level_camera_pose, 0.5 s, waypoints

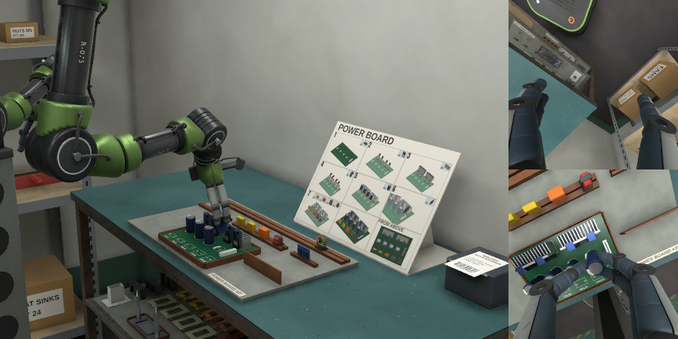R -82 549 1494, 19 98 -2, 26 -7 -96, 14, tips 0 -15 144, 12 16 146, -12 15 146. L -603 479 1853, 0 100 0, -94 0 35, 126, tips 0 75 145, 12 -74 147, -12 -74 147. Base. Camera 654, 0 28 96, 100 0 0
R480637623519598498526493404014t500500500i500500500m500500500 L349620713500600500406500535126t500500500i500500500m500500500 B500500500

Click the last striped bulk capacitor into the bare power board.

R479645623501600500501500400000t500518492i500481492m500482492
